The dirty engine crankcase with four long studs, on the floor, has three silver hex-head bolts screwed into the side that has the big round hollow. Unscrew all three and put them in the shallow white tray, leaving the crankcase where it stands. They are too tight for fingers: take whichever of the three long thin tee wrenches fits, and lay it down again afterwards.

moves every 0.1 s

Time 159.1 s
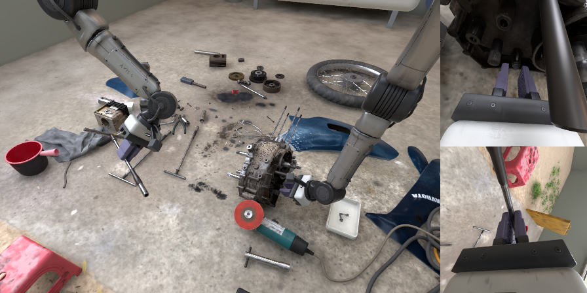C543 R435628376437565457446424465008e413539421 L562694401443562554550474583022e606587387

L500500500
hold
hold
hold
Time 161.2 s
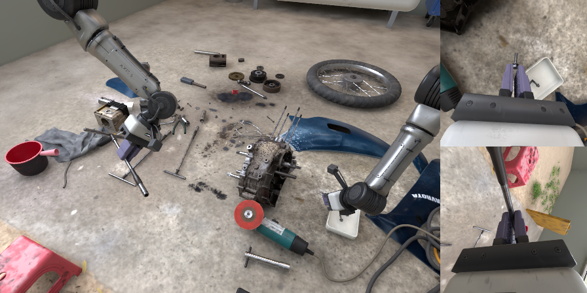C543 R435628376437565457446424465008e413539421 L596687383484581556597503523008e638581385

L529506483489536501500
L529508481490536500500
L527509481492535499500
L523513483493531499500
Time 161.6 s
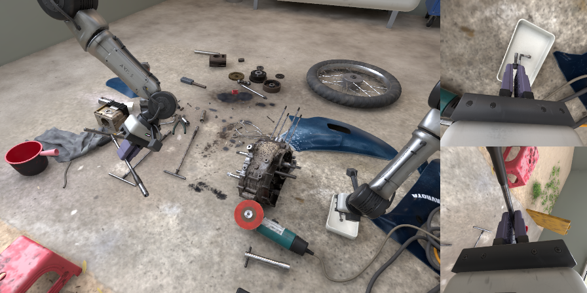C543 R435628376437565457446424465008e413539421 L608690375511589545596503471008e642581378

L518517487495524498500
L510520493497513499500
L503518497
L499511500500501500500
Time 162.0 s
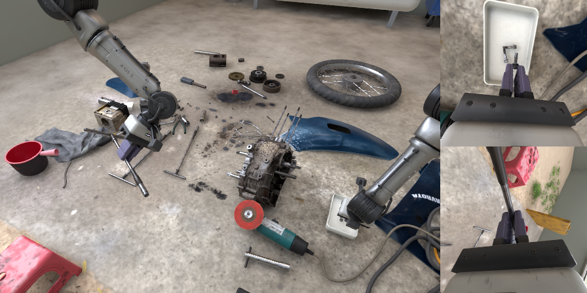C543 R435628376437565457446424465008e413539421 L614698372521591537587500450008e636583373

hold
hold
hold
hold
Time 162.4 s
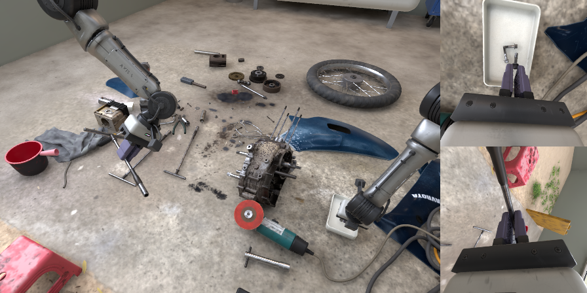C543 R435628376437565457446424465008e413539421 L613699372521591537586500449008e635584373

hold
L500500500
hold
hold
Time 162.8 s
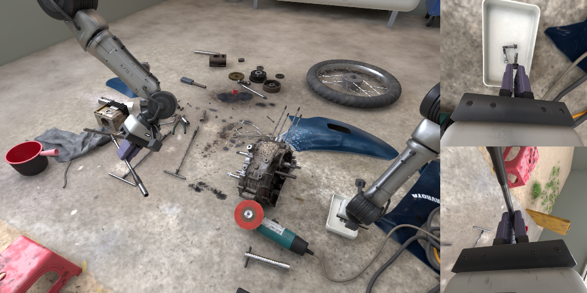C543 R435628376437565457446424465008e413539421 L614699372521591537586500449008e635583373

hold
L500506500
L500511500
L498514499
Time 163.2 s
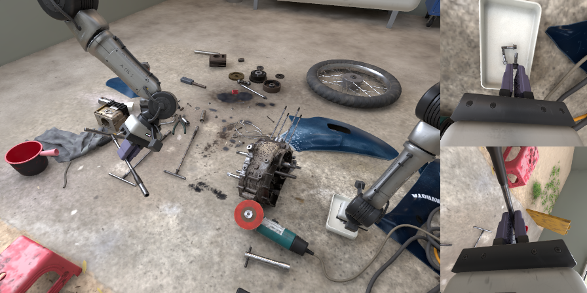C543 R435628376437565457446424465008e413539421 L614702372521591537586500449008e632584372

L498514499
L499512500
L500509500
L501505500
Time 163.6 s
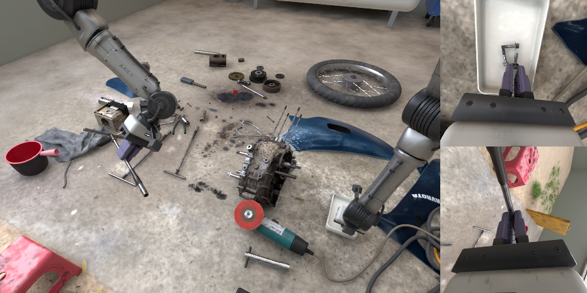C543 R435628376437565457446424465008e413539421 L614706372521591537586500449008e624586369

L500502500500500500514
hold
hold
hold
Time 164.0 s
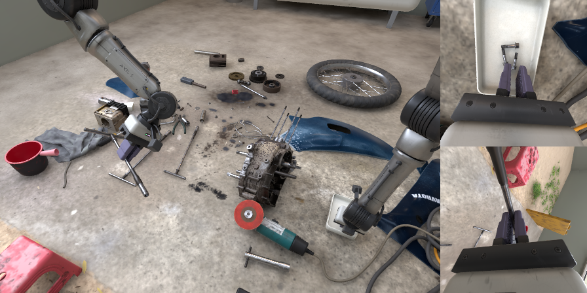C543 R435628376437565457446424465008e413539421 L614707372521591537586500449018e623587369

hold
hold
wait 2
L500491500
L500479499499500500503
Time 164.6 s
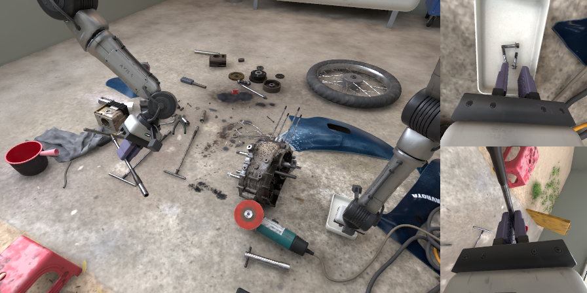C543 R435628376437565457446424465008e413539421 L613705372521591537586500449022e625586370

L503467499498501499500
L504459498496501498515
L506454494490504496500
L507453489483507493525
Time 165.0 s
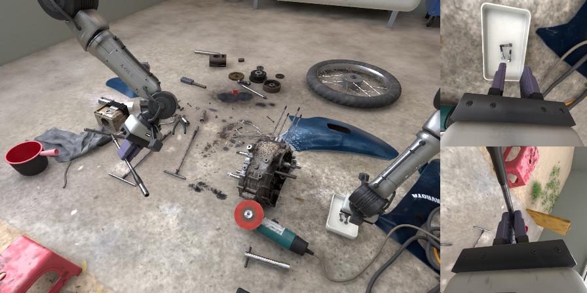C543 R436628376437565457446424465008e413539421 L615689370525592529585494447034e645579377

L508452486478509491500e536479512
L508451485476509490520
L510450484475510489500
L510451483475510489517
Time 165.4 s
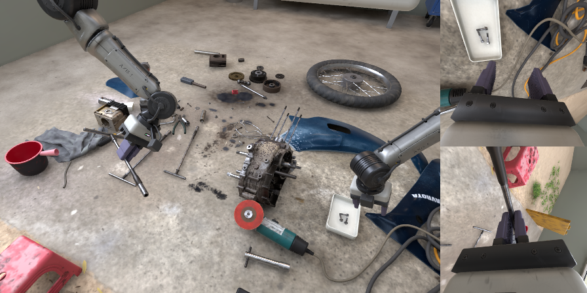C543 R435628376437565457446424465008e413539421 L619668364540592494574464443063e659570382

L510450483475510489500
L510449483474510490517
L509448483474510489500
L509449484475510489510e514488500
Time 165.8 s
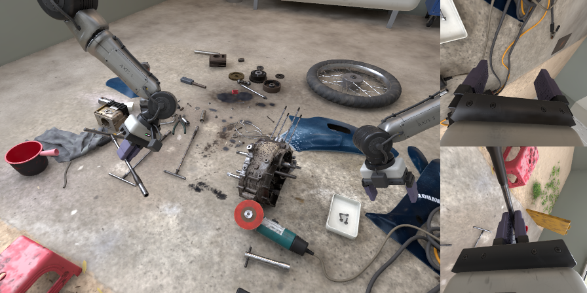C543 R435628376437565457446424465008e413539421 L623647357549576457559435452088e666564385

L507456487479508491500
L505467490484506493500
L502481494490504496500
hold
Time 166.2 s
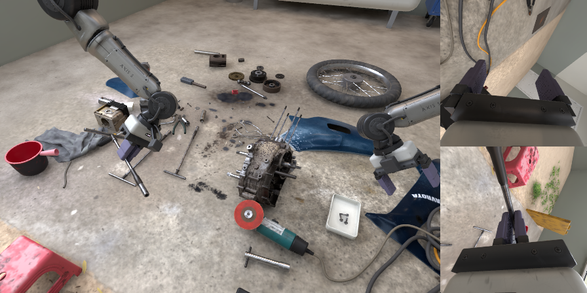C543 R435628376437565457446424465008e413539421 L625632353550559436548420464094e670560385

L500499499
hold
hold
hold
hold
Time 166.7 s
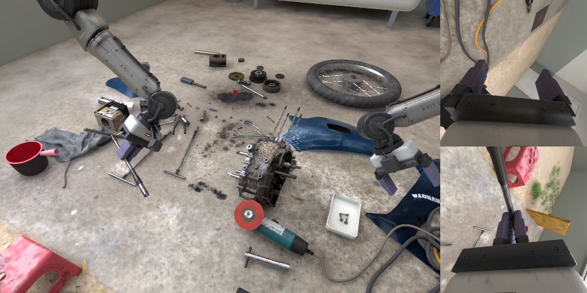C543 R435628376437565457446424465008e413539421 L626632353550558435548419465094e670560385

L500500500
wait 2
B500499502
B499495510
B498487523
B497478538
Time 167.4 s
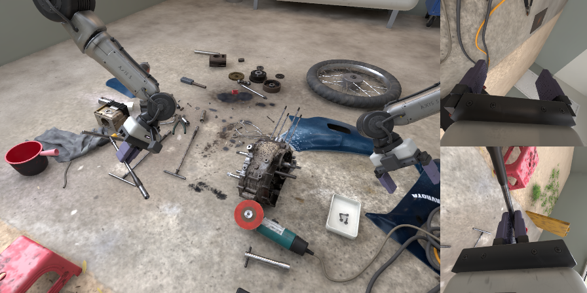C543 R435628373438565455447424463008e411539418 L626632356552558437548419466094e669560389

L495501502500500500500 B495470551
B493463561
B490459569
B487457574
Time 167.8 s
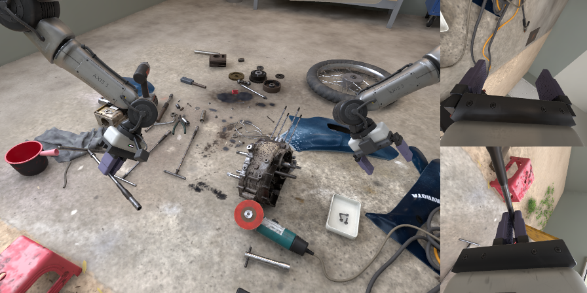C543 R427628361447565445454424455008e396539400 L618632376562558447554419475094e656560416

B486457576
B484460573
B482464569
B483469560
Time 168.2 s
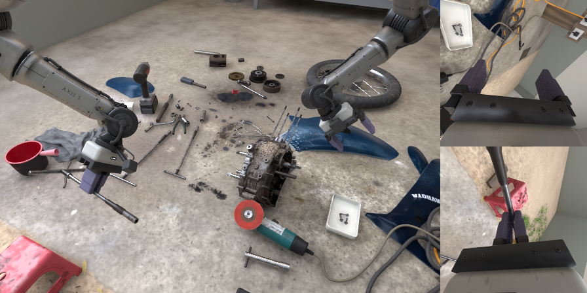C543 R422628346460565435465424446008e384539378 L606632402572558461558419487094e634560450

B485475550
B488482538
B492489524
hold
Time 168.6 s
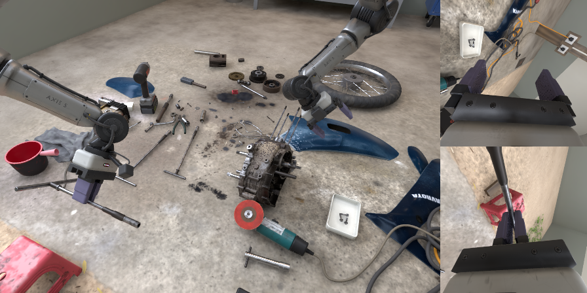C543 R422628340468565431472424442008e381539366 L597632417576558470559419494094e620560467

hold
R504501500501500500500 B500500500
R505507509504500498500
R506514520509501496500
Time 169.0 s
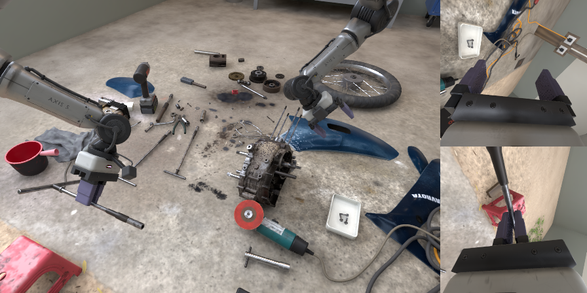C543 R424629340469567432471425440008e381539366 L598632417576557470559419494094e620560468

R509525535516501493500
R516534544521501490500
R521538549523501489500
R521537549523501489500
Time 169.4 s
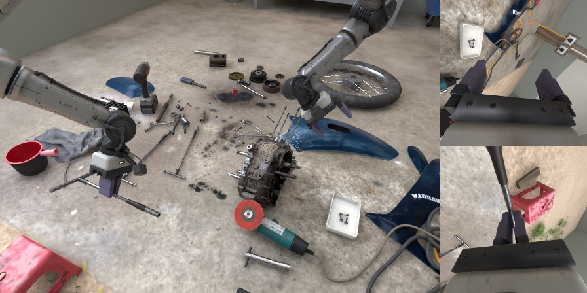C543 R430642357478586454461449423008e383544368 L597632417576558471559419494094e620560468

R518539545522501489500
R514543539520501490500
R510550528517501492500
R507555518514501494500
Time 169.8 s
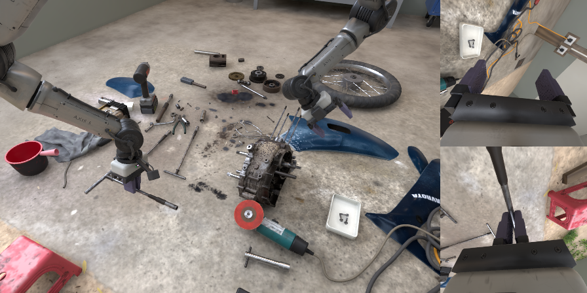C543 R436661374491598481455479413008e390553369 L597632418576558471559419494094e620560468

R506559512512501495500
R505559510511501495500
R504555509509500496500
R502551507507500497500
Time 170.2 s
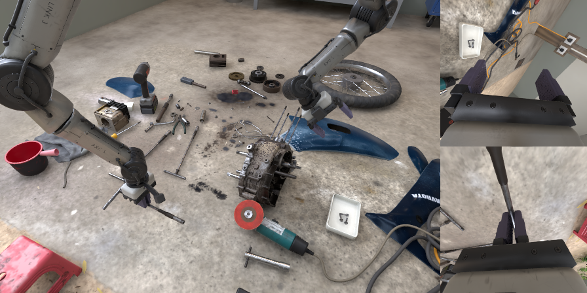C543 R439687379499600497453497412008e405567370 L598632417576558471559419494094e620560468

R500547503
R499542500
R499532500
R499523500
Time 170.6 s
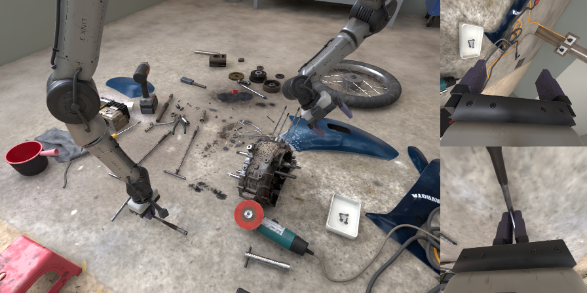C543 R439705380501600500453500412008e423579375 L598632417576558471559419494094e620560468

R499515499
R498509499
R498505499
R499503499500500500522
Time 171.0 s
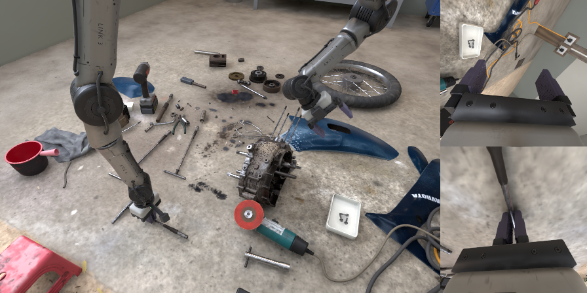C543 R439710379500600500453500412008e431583379 L598632417576558471559419494094e620560468

hold
hold
hold
hold
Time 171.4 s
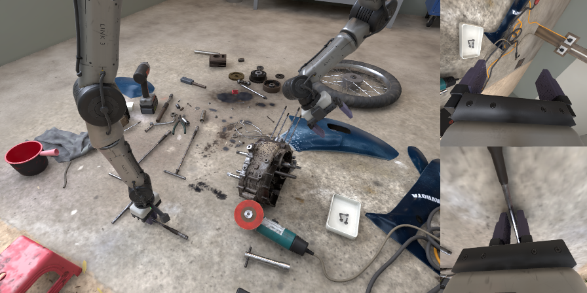C543 R439711379500600500453500412021e432583379 L598632417576558471559419494094e620560468

hold
hold
hold
R500493500
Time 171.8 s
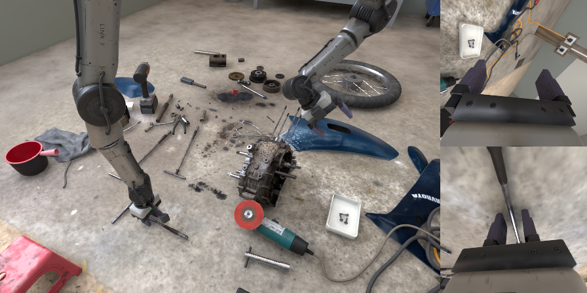C543 R439710379500600500453500412030e432583379 L598632417576558471559419494094e620560468

R499483500500500500503
R498471499
R498461499500500500506
R499453500
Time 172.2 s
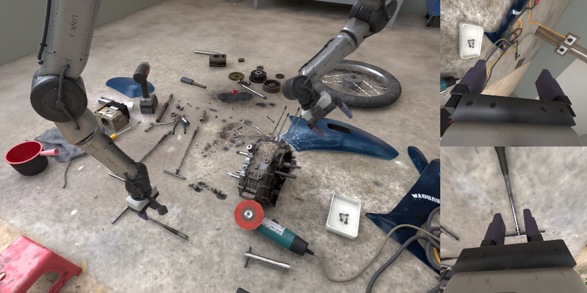C543 R439697379500600499453499412036e416575372 L597632417576558470559419494094e620560468

R500448501500500500503
R501446500
R500446498499500500510
R496449490495500502500
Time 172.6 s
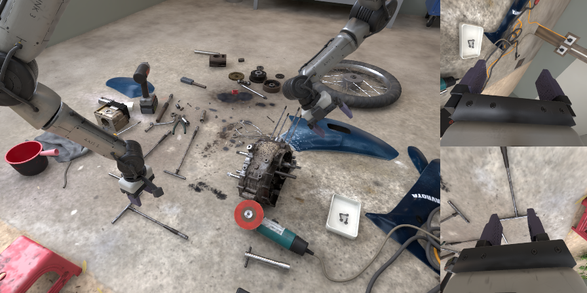C543 R438674378499600498453498412049e398560366 L598632417576558470559419494094e620560468

R493454480490499505515
R489459469484499508500
R487462460479499511519
R486464455476499512500
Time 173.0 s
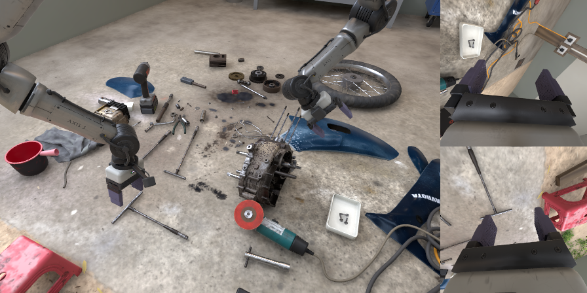C543 R433656364487595473456470415076e389550365 L598632417576558471559419494094e620560468

R485465454475498512518
R485465455475499512500
R485466458477499512508
R488473467481499510500
